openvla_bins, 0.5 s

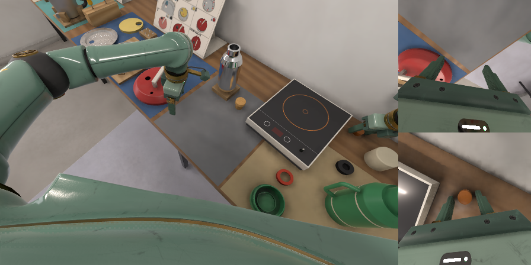R 620 -6 648, 4 24 97, 99 12 -7, 50. L -80 -115 607, -11 45 89, -24 85 -46, 90. Base. Camera 587, 0 -47 -88

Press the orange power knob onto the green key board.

128 127 126 128 128 128 1 128 128 128 128 128 128 209 128 128 128
